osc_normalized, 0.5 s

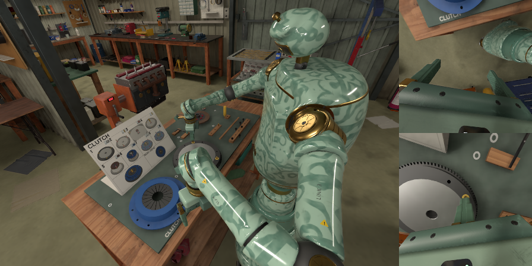R 483 -186 72, 1 0 -100, 7 -100 0, 0. L 343 352 207, 0 0 -100, -79 -62 0, 110. Base. Camera 266 664 750, 16 -79 -59, -99 -15 -7

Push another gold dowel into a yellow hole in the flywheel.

[0.000, -0.003, -0.060, 0.000, 0.000, 0.000, 1.00, 0.000, 0.000, 0.000, 0.000, 0.000, 0.000, -1.00, 0.000, 0.000, 0.000]
